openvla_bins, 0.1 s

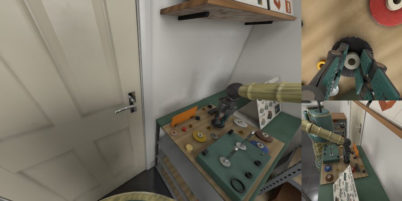R 466 136 682, 0 82 57, 92 21 -32, 24. Camera 562, 0 -83 -56

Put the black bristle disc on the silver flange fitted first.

123 121 110 128 128 128 2
